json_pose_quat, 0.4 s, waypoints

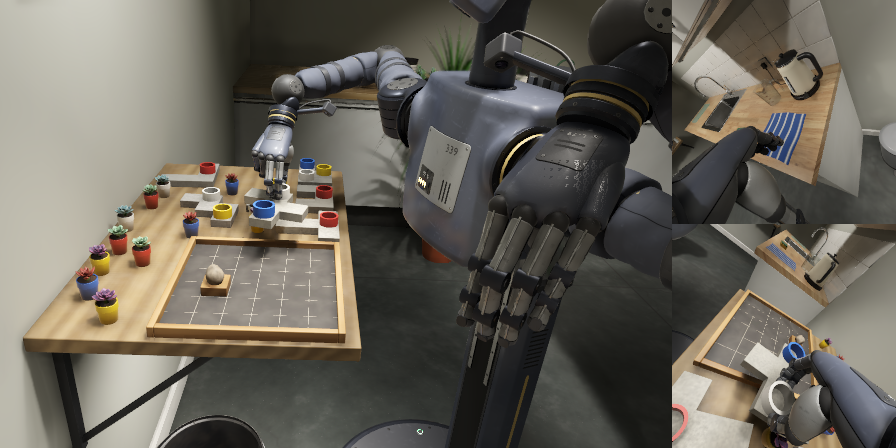R 302 -339 982, 1 2 -100, 54 84 3, 35, tips 15 22 124, 24 72 126, 7 71 126, -10 42 56, -22 42 51. L 316 412 1190, 0 0 -100, -90 -44 0, 96, tips 15 12 123, 21 -106 124, 4 -106 125, -13 -107 122, -28 -104 102. Camera 591 691 1410, -35 -83 -43, -93 36 6
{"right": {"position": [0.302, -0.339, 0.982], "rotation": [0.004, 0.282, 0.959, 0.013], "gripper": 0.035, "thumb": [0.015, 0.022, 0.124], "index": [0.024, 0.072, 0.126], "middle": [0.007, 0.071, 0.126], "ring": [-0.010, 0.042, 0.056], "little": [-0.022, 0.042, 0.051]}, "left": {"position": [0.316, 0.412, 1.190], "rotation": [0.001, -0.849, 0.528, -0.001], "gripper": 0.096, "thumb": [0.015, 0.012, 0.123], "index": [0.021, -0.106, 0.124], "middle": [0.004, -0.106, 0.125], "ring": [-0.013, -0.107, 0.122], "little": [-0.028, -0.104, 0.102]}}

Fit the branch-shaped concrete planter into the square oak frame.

{"right": {"position": [0.327, -0.265, 0.960], "rotation": [0.002, 0.171, 0.985, 0.018], "gripper": 0.020, "thumb": [0.019, 0.061, 0.109], "index": [0.022, 0.049, 0.119], "middle": [0.005, 0.050, 0.117], "ring": [-0.010, 0.043, 0.056]}}
